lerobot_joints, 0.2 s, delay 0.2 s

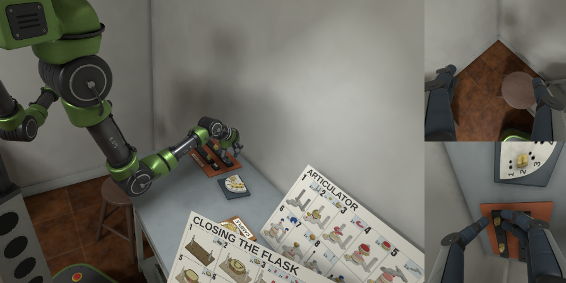R joints 15 12 93 -14 -49 -156, 647 -397 85, 31 -7 -95, -79 54 -30, 20, tips 0 -19 145, 12 18 146, -12 18 146. L joints 30 10 90 45 -81 58, 610 416 53, 57 20 -80, 21 -97 -9, 126, tips 0 75 145, 12 -74 147, -12 -74 147. Torso joints 699. Base. Camera -331 -768 849, 75 36 -56, 48 -87 9
{"right_j1.pos": 15.5, "right_j2.pos": 12.3, "right_j3.pos": 92.9, "right_j4.pos": -14.3, "right_j5.pos": -48.8, "right_j6.pos": -156.2, "right_grip.pos": 16, "right_thumb_x.pos": 0.0, "right_thumb_y.pos": -19.0, "right_thumb_z.pos": 145.5, "right_index_x.pos": 11.5, "right_index_y.pos": 18.2, "right_index_z.pos": 146.3, "right_middle_x.pos": -11.5, "right_middle_y.pos": 17.9, "right_middle_z.pos": 146.5, "left_j1.pos": 29.7, "left_j2.pos": 9.7, "left_j3.pos": 89.9, "left_j4.pos": 44.9, "left_j5.pos": -81.4, "left_j6.pos": 57.8, "left_grip.pos": 100, "left_thumb_x.pos": 0.0, "left_thumb_y.pos": 75.2, "left_thumb_z.pos": 145.4, "left_index_x.pos": 11.5, "left_index_y.pos": -74.1, "left_index_z.pos": 146.5, "left_middle_x.pos": -11.5, "left_middle_y.pos": -74.1, "left_middle_z.pos": 146.5, "t1.pos": 699.2, "forward.pos": 0.0, "left.pos": 0.0, "turn_left.pos": 0.0}

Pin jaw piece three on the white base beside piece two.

{"right_j1.pos": 12.3, "right_j2.pos": 27.8, "right_j3.pos": 72.8, "right_j4.pos": -12.0, "right_j5.pos": -62.0, "right_j6.pos": -161.2, "right_grip.pos": 16, "right_thumb_x.pos": 0.0, "right_thumb_y.pos": -18.4, "right_thumb_z.pos": 145.4, "right_index_x.pos": 11.5, "right_index_y.pos": 18.3, "right_index_z.pos": 146.3, "right_middle_x.pos": -11.5, "right_middle_y.pos": 18.1, "right_middle_z.pos": 146.5, "left_j1.pos": 29.8, "left_j2.pos": 9.5, "left_j3.pos": 90.3, "left_j4.pos": 44.9, "left_j5.pos": -81.6, "left_j6.pos": 57.8, "left_grip.pos": 100, "left_thumb_x.pos": 0.0, "left_thumb_y.pos": 75.2, "left_thumb_z.pos": 145.4, "left_index_x.pos": 11.5, "left_index_y.pos": -74.1, "left_index_z.pos": 146.5, "left_middle_x.pos": -11.5, "left_middle_y.pos": -74.1, "left_middle_z.pos": 146.5, "t1.pos": 699.2, "forward.pos": 0.0, "left.pos": 0.0, "turn_left.pos": 0.0}
